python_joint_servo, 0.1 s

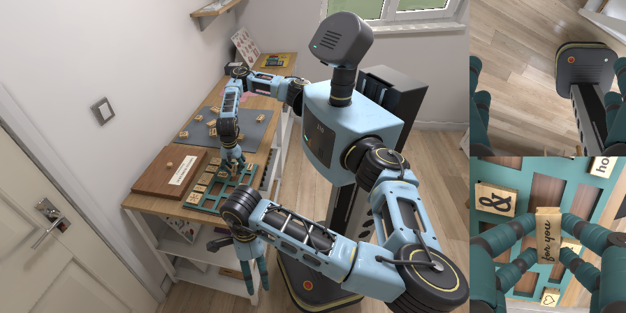R joints 100 53 -106 124 -90 81 88, 386 -171 83, -1 -1 -100, -95 31 0, 17, tips 19 -16 131, 19 17 131, -19 17 131, -19 -16 131. L joints 100 68 -89 113 97 -98 135, 431 287 181, 0 0 -100, 0 -100 0, 112, tips 19 66 131, 19 -66 131, -19 -66 131, -19 66 131. Torso joints 664. Base. Camera 464 582 777, -9 -77 -64, -97 22 -12
right.servo_j([1.743, 0.930, -1.851, 2.164, -1.566, 1.411, 1.538])
right.gripper.move(0.017)
right.move_thumb(0.019, -0.016, 0.131)
right.move_index(0.019, 0.017, 0.131)
right.move_middle(-0.019, 0.017, 0.131)
right.move_ring(-0.019, -0.016, 0.131)
left.servo_j([1.741, 1.187, -1.546, 1.966, 1.700, -1.714, 2.360])
left.gripper.move(0.112)
left.move_thumb(0.019, 0.066, 0.131)
left.move_index(0.019, -0.066, 0.131)
left.move_middle(-0.019, -0.066, 0.131)
left.move_ring(-0.019, 0.066, 0.131)
torso.move(0.664)
base.move(0.000, 0.000, 0.000)

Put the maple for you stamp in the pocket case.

right.servo_j([1.706, 0.675, -1.805, 2.037, -1.546, 1.394, 1.814])
right.gripper.move(0.002)
right.move_thumb(0.019, -0.007, 0.128)
right.move_index(0.019, 0.002, 0.126)
right.move_middle(-0.019, 0.003, 0.125)
right.move_ring(-0.019, -0.002, 0.125)
left.servo_j([1.740, 1.188, -1.546, 1.966, 1.701, -1.713, 2.359])
